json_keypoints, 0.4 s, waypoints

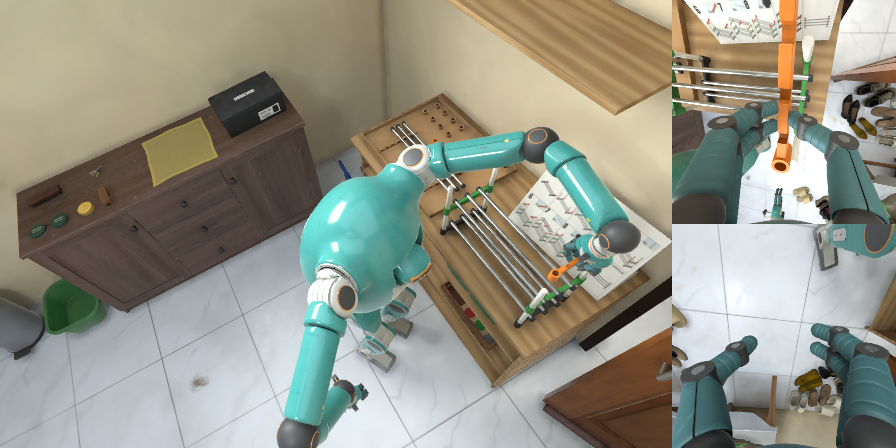R 124 -393 636, -1 2 -100, 34 94 2, 59, tips 0 -39 145, 12 37 146, -12 37 146. L 535 202 1079, -9 23 -97, 86 -48 -19, 6, tips 0 11 145, 12 -12 146, -12 -12 146. Base. Camera 364 -484 2115, -39 39 -84, 83 53 -14
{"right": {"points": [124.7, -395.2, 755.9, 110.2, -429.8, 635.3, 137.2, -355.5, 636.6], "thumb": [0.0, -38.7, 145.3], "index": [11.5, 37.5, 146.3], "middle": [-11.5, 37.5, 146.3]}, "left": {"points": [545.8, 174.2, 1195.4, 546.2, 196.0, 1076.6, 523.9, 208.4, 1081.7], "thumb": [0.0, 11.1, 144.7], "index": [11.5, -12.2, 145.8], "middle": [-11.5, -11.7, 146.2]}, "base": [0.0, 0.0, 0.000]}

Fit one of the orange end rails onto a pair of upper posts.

{"right": {"points": [124.6, -395.4, 756.2, 110.0, -430.0, 635.4, 137.1, -355.1, 636.9], "thumb": [0.0, -39.0, 145.3], "index": [11.5, 37.8, 146.3], "middle": [-11.5, 37.8, 146.3]}, "left": {"points": [547.7, 155.3, 1183.1, 540.4, 162.4, 1063.1, 523.5, 172.6, 1066.4], "thumb": [0.0, -12.7, 131.2], "index": [11.5, 6.4, 137.2], "middle": [-11.5, 7.3, 137.1]}, "base": [-0.2, 0.2, 0.000]}
